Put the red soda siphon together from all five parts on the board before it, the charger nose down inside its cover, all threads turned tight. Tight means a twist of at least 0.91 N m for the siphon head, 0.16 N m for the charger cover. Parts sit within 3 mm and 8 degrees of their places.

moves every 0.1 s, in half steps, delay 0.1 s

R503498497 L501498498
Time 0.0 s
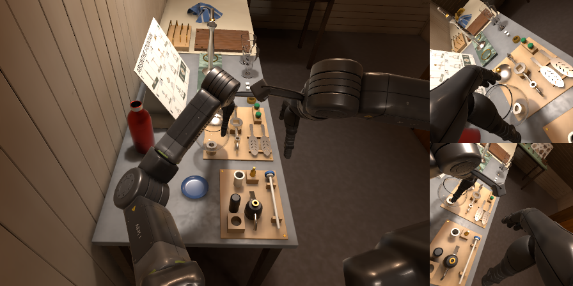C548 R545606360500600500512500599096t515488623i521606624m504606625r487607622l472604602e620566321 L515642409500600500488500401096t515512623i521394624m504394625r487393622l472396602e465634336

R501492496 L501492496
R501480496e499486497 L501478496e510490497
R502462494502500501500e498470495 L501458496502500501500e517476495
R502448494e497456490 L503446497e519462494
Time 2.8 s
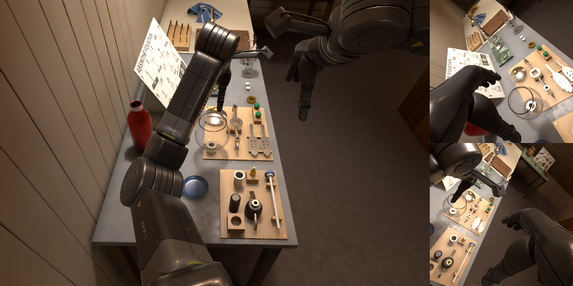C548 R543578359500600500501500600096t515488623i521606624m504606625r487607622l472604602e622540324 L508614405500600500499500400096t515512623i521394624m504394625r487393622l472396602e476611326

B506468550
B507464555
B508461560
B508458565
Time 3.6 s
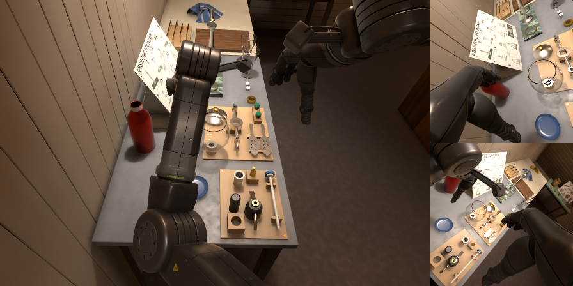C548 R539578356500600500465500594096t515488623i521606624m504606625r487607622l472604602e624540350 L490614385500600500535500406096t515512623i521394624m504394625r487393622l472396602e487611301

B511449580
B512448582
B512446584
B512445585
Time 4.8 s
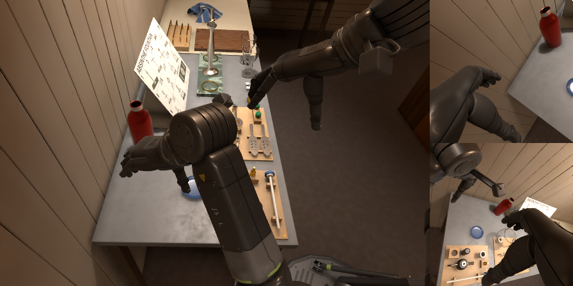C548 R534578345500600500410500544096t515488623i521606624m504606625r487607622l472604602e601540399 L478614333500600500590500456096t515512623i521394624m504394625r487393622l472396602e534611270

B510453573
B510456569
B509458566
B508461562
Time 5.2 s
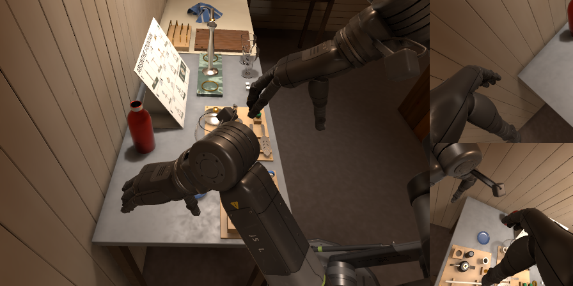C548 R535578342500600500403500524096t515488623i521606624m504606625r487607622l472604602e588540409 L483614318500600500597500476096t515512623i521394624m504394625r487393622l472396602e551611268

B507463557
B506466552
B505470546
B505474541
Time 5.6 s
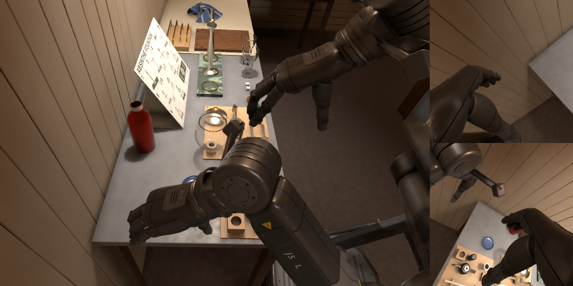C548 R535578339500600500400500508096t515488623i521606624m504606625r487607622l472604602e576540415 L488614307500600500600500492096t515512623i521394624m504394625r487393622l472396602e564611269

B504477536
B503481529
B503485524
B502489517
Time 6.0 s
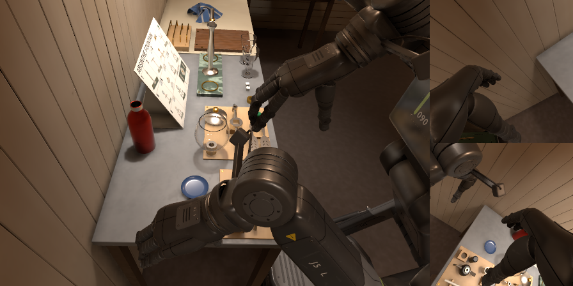C548 R536578338500600500400500497096t515488623i521606624m504606625r487607622l472604602e568540417 L492614301500600500600500503096t515512623i521394624m504394625r487393622l472396602e573611271

B501493511
hold
hold
hold
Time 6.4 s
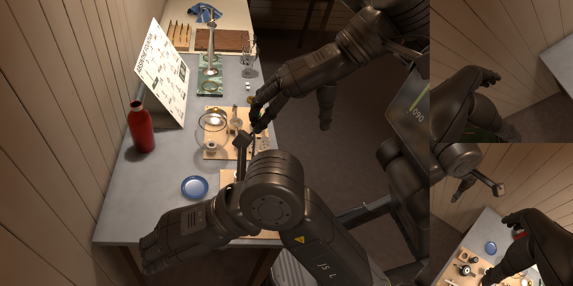C548 R536578337500600500400500495096t515488623i521606624m504606625r487607622l472604602e565540418 L493614299500600500600500505096t515512623i521394624m504394625r487393622l472396602e575611272

hold
R504500501496500499500
R505502498491502495500
R508506490483504489500e495508507
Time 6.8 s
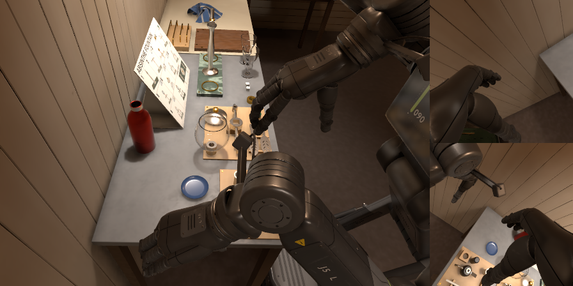C548 R537578336500600499400500495096t515488623i521606624m504606625r487607622l472604602e565540418 L493614299500600500600500505096t515512623i521394624m504394625r487393622l472396602e575611272

R513508483476508485500e494512511
R515508478469510480500e491516514
R519506473461514473500e489522517
R523504468454518468500e487526523
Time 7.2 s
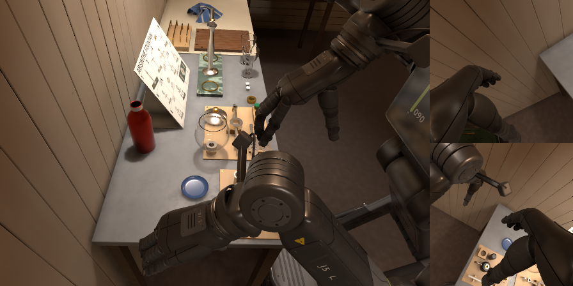C548 R539580332511597481401511499096t515488623i521606624m504606625r487607622l472604602e564542420 L493614299500600500600500505096t515512623i521394624m504394625r487393622l472396602e575611272

R526500465448520462500e487530525
R527490463445524454500e487532529
R527482463439530445500e486538531
R524470464436536436500e487544536
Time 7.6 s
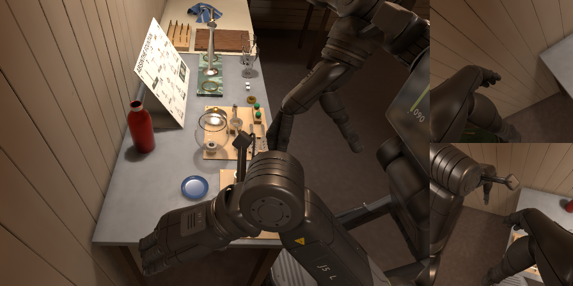C548 R544579323531578445408540505096t515488623i521606624m504606625r487607622l472604602e562547424 L493614299500600500600500505096t515512623i521394624m504394625r487393622l472396602e575611272

R518458468435538429500e489544536
R509446476434542420500e490550539
R497434486432544408500e491554541
R484426498432546400500e494554545
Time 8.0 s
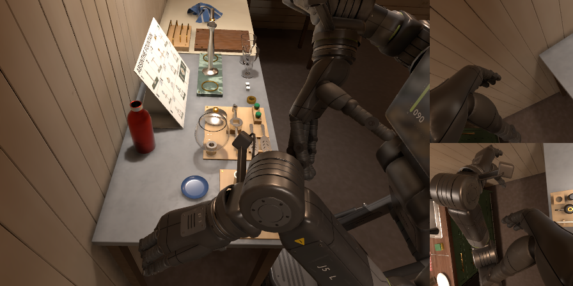C548 R547569315537525411441581499096t515488623i521606624m504606625r487607622l472604602e560556432 L493614299500600500600500505096t515512623i521394624m504394625r487393622l472396602e575611272

R467420513433546392500e497554544
R451418529432544383500e500562547
R431424547431542376500e503564548
R414434564430538372500
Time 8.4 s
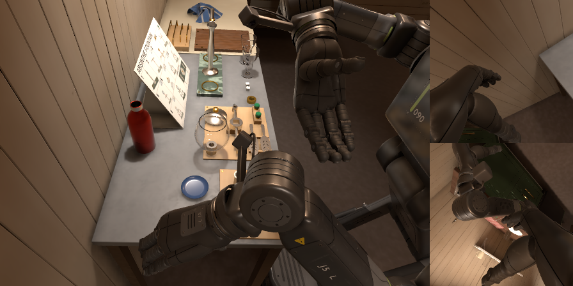C548 R538551317502464407507593464096t515488623i521606624m504606625r487607622l472604602e559566440 L493614299500600500600500505096t515512623i521394624m504394625r487393622l472396602e575611272

R401448583429534369500
R393464599425530368500
R387482614422528366500
R386504622420524370500
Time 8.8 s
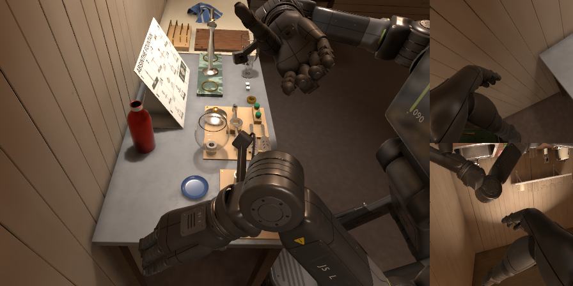C548 R515541335439451437555531422096t515488623i521606624m504606625r487607622l472604602e561578450 L493614299500600500600500505096t515512623i521394624m504394625r487393622l472396602e575611272

R390524630415520372500
R397544634412520380500e528558540
R407560636410520386500e532550542
R420568635407522395500e532542540
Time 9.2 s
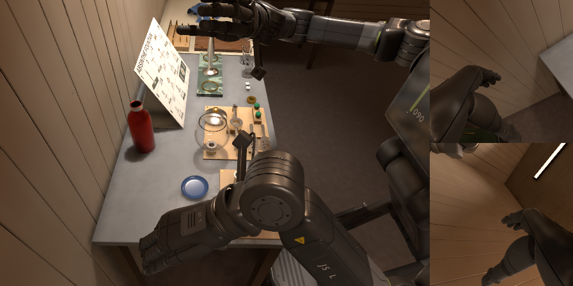C548 R492549362406495467530441425096t515488623i521606624m504606625r487607622l472604602e566589460 L493614299500600500600500505096t515512623i521394624m504394625r487393622l472396602e575611272

R434582633405522401500e533540538
R448586630407526412500e532536533
R460590624410528420500e533532531
R472592616414532428500e532528529
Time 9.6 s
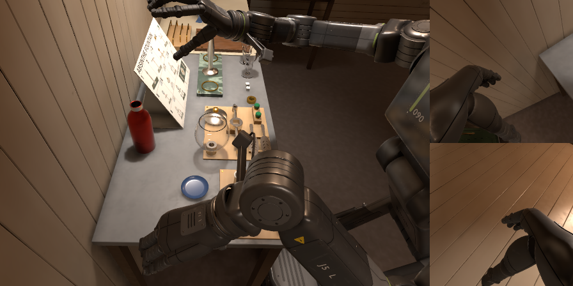C548 R479567389412537470468408478096t515488623i521606624m504606625r487607622l472604602e573597468 L493614299500600500600500505096t515512623i521394624m504394625r487393622l472396602e575611272

R483594609418534433500e531524526
R495590600423536442500e530522524
R502584592429536450500e528516523
R509578584438536456500e525514520
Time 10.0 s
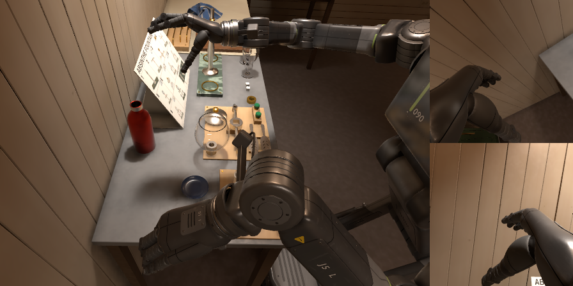C548 R476587410425554462434435537096t515488623i521606624m504606625r487607622l472604602e580602474 L493614299500600500600500505096t515512623i521394624m504394625r487393622l472396602e575611272

R515574576444536460500e523512517
R519566565451534465500e520510514
R522558557457534471500e519506513
R520550550466530477500e515506510
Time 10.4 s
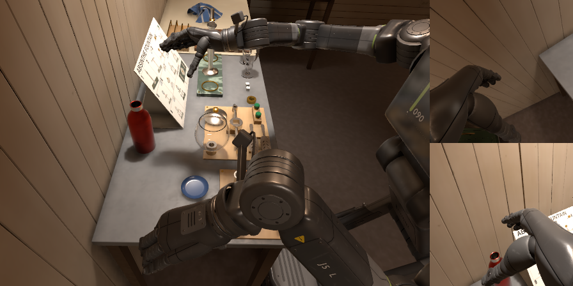C548 R479602425430558457435474571096t515488623i521606624m504606625r487607622l472604602e585604478 L493614299500600500600500505096t515512623i521394624m504394625r487393622l472396602e575611272

R520540539473526479500e512504509
R519532530478520483500
R515522523485514488500
R510514514490510492500
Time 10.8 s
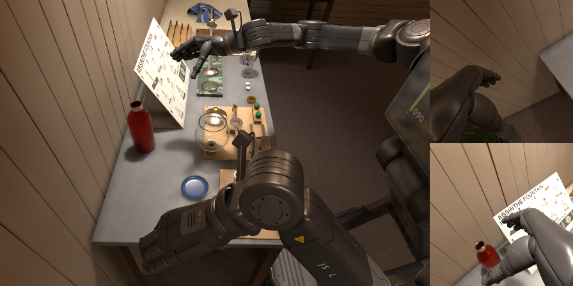C548 R483610433431559458446497584096t515488623i521606624m504606625r487607622l472604602e588605480 L493614299500600500600500505096t515512623i521394624m504394625r487393622l472396602e575611272

hold
R504500500
hold
hold
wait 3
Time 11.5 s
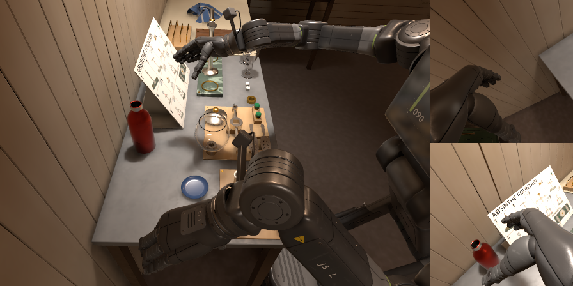C548 R483611434431559458448500586096t515488623i521606624m504606625r487607622l472604602e589606480 L493614299500600500600500505096t515512623i521394624m504394625r487393622l472396602e575611272

R503494497
hold
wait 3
Ri499500500m500491500r500498500
Ri497500500m500470494r500475500l501490505
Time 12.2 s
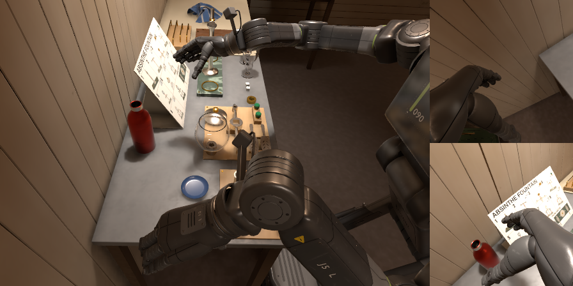C548 R484611434431559458448500586096t515488623i521606624m504606625r487607622l472604602e589606480 L493614299500600500600500505096t515512623i521394624m504394625r487393622l472396602e575611272

Ri495500500m501447474r501445484l504460505
Ri495500500m502449453r502441459l507438484
Rm502470457r502461446l506448457
Rr502487462l503475456
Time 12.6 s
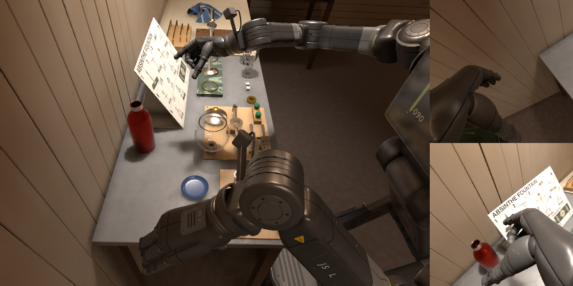C548 R483611434431559458448500586073t515488623i516605624m505547590r489545594l477550599e589606480 L493614299500600500600500505096t515512623i521394624m504394625r487393622l472396602e575611272

Rl500497475
Rm500499498r500500496l500500493
Rr500500498l501500498
R497496497t500503501i500491502l501501496 L504502501504500501500
R477496492500504500500t500509502i500486502 L505518508515500501500
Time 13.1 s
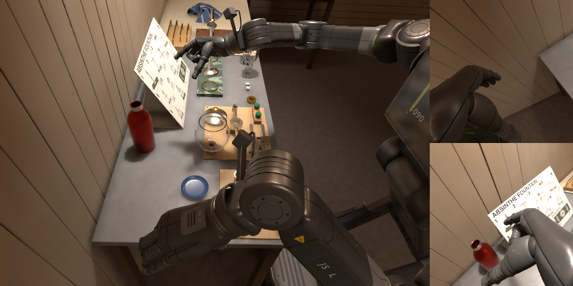C548 R483611434431559458448500586072t515488623i515605624m506543575r490540567l479538563e589606480 L493614299500600500600500505096t515512623i521394624m504394625r487393622l472396602e575611272

R450498486500506500500t500511501i500486501 L508540520532500501500
R417510478500510500500t500511500i500495500e438508437 L511568534552500502500
R392524470501514503500t500507500e425506415 L514590543569500504500
R378542466501516503500t500511501i501487500m500500498r500500499l500500499 L518606549580500504500
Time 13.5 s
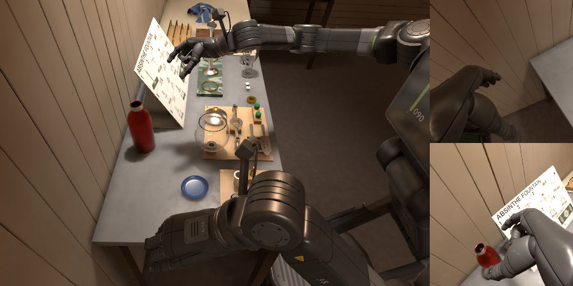C548 R474612432430559461452501587053t515499625i515591625m506543575r490540566l479539560e581607473 L494621304499598519600500505096t515512623i521394624m504394625r487393622l472396602e579619272

R382560467502516501500t500503500i500498500m500501500r500501500l500499500 L518610554581500505500
R399578473500518500500t500511500i500491500m500500499r500500499l500500499 L518606554579500506500
R422586480499518502500t500498499i500506499m500500501r500500501l500500501 L517600551573500506500
R454578487499514502500i500504500 L513580539558498504500
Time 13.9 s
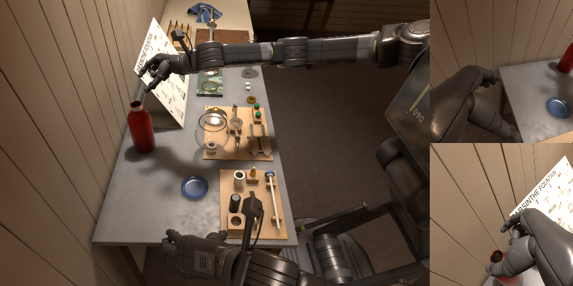C548 R450623426426559468461500592043t515507625i515585626m506544574r490540566l479539559e567608451 L497642317497574567600500505096t515512623i521394624m504394625r487393622l472396602e594640278

R479558494 L510554529540498502500
R494530500 L506524517519500501500
L504508508506500500500
R502500501
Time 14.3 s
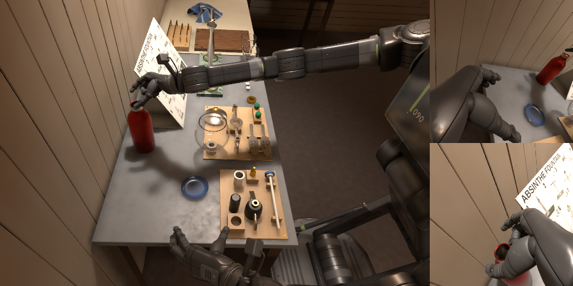C548 R443636424424559473467500594047t515505624i515589626m506543574r490540566l479539560e563610439 L499654324495550586600500506096t515512623i521394624m504394625r487393622l472396602e602648286

hold
hold
hold
hold
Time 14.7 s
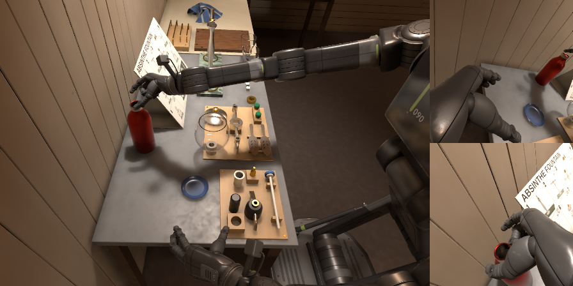C548 R443636424424559473467500594047t515505624i515589626m506543574r490540566l479539560e563610439 L499654324495550587600500506096t515512623i521394624m504394625r487393622l472396602e602648286

R503498503 L504494501
hold
L504496500
hold
hold
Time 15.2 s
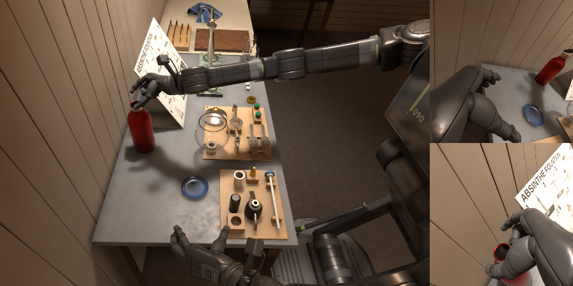C548 R443636425424559473467500594047t515505624i515589626m506543574r490540566l479539560e563611439 L499653324495550586600500506096t515512623i521394624m504394625r487393622l472396602e602648286

R503500499t500501500i500501500
R504514500500502500500t500506500i500496500 L502498501
R504532500i500496500e499504491
R504542500t500505500
R504538500t500505500i500496500
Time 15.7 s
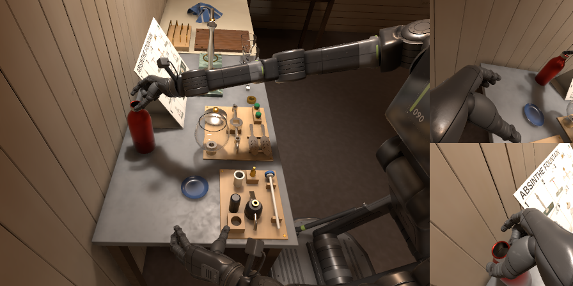C548 R444640425423559474468500595041t515509624i515587626m506543574r490540566l479539560e564611439 L499653324495550586600500506096t515512623i521394624m504394625r487393622l472396602e602648286

R504524500i500496500
Rt500504500
Rt500503500i500496500
Rt500503500i500496500
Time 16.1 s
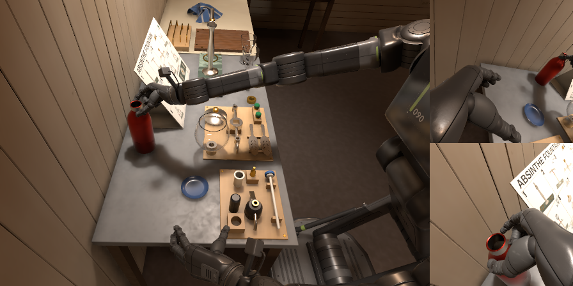C548 R444645425423559473467500595034t515514624i515582626m506543574r490540566l479539560e564613437 L499653324495550586600500506096t515512623i521394624m504394625r487393622l472396602e602648286

Rt500503500i500495500
Rt500503500i500495500
Rt500504500i500495500
Ri500494499
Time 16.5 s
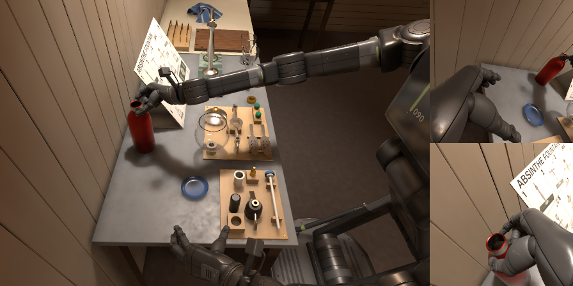C548 R444645425423559473467500595028t515517624i515577626m506543574r490540566l479539560e564613437 L499653324495550586600500506096t515512623i521394624m504394625r487393622l472396602e602648286

Rt500504500i500494499
Rt500503500i500495500
Rt500504500
Rt500501500i499500500
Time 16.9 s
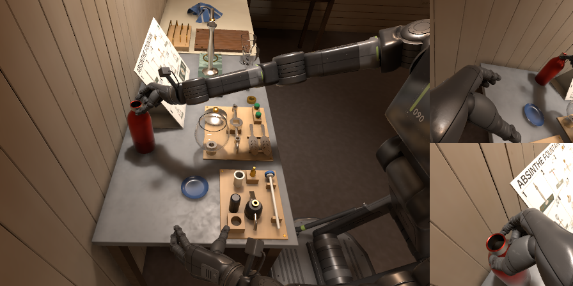C548 R444645425423559473467500595022t515520624i515571625m506543574r490540566l479539560e564613437 L499653324495550586600500506096t515512623i521394624m504394625r487393622l472396602e602648286

Rt501516497i502485496m500500498r500500498l500500498
R502496501t503532489i505469488m500500497r500500497
R504482501t505543482i507460481m500500497l501500497
R505464498502498501500t504541482m500500497r500500497
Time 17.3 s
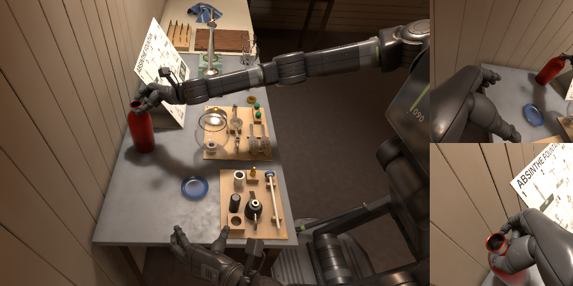C548 R444645425424559474468500595018t516523624i522569625m506544572r490540564l478539558e564613437 L499653324495550586600500506096t515512623i521394624m504394625r487393622l472396602e602648286

R516448487502490501500t505541482i500460480m500500497r500500497l501501497
R528446470501480503500t510541482i506460480m500500497r500500497
R547454453499478502500m500500497r500500497l500500498
R558466442500478500500m500500497r500500497l500500498
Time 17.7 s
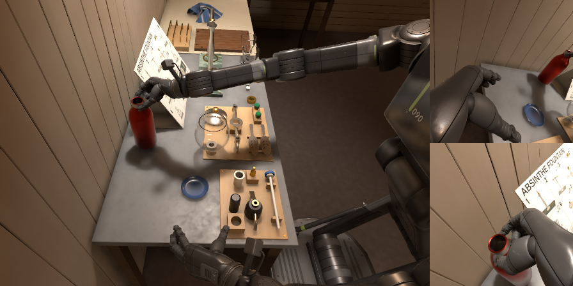C548 R447638421426559468460500592017t510524624i516569625m506544568r490540561l479540555e565613443 L499653324495550586600500506096t515512623i521394624m504394625r487393622l472396602e602648286

R561474433500480500500e518510532
R562482431500482500500i507460481m500500497r500501498l500501498e516510525
R562486431499484502500e513512516
R561488433499486502500e511514510
